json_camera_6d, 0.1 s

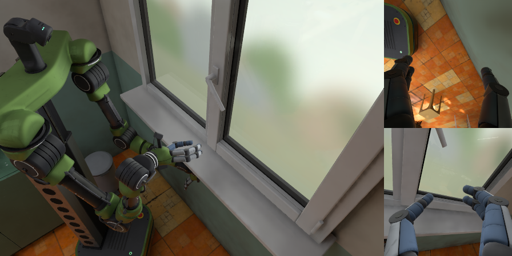R 3 63 881, 91 -24 33, 38 24 -89, 57, tips 0 -38 145, 12 36 147, -12 36 147. L 36 332 1460, 3 71 70, 100 -3 -1, 126, tips 0 75 145, 12 -74 147, -12 -74 147. Camera 2081, 0 -70 -72
{"right": {"position": [0.003, 0.063, 0.881], "rotation": [-0.137, -0.940, -0.312, 0.384, 0.240, -0.892], "gripper": 0.057, "thumb": [0.000, -0.038, 0.145], "index": [0.012, 0.036, 0.147], "middle": [-0.012, 0.036, 0.147]}, "left": {"position": [0.036, 0.332, 1.460], "rotation": [-0.011, -0.700, 0.714, 1.000, -0.028, -0.012], "gripper": 0.126, "thumb": [0.000, 0.075, 0.145], "index": [0.012, -0.074, 0.147], "middle": [-0.012, -0.074, 0.147]}}

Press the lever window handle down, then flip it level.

{"right": {"position": [0.019, -0.005, 0.868], "rotation": [-0.346, -0.910, -0.228, 0.405, 0.074, -0.911], "gripper": 0.057, "thumb": [0.000, -0.038, 0.145], "index": [0.012, 0.037, 0.147], "middle": [-0.012, 0.037, 0.147]}, "left": {"position": [0.036, 0.332, 1.460], "rotation": [-0.011, -0.699, 0.715, 1.000, -0.029, -0.012], "gripper": 0.126, "thumb": [0.000, 0.075, 0.145], "index": [0.012, -0.074, 0.147], "middle": [-0.012, -0.074, 0.147]}}
